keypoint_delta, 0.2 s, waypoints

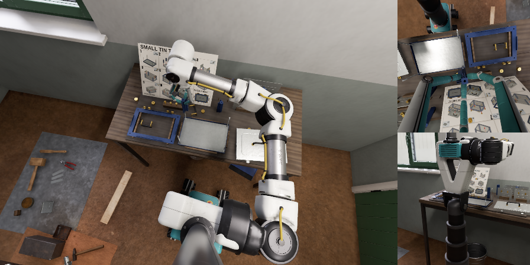R -74 823 480, -5 100 -4, -64 0 77, 14, tips 0 -13 199, 13 7 199, -11 7 199. Base. Camera 1050, 0 93 36, 100 0 0

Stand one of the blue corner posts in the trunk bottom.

R500507500491500511510500489t501510497i489490495m506497498
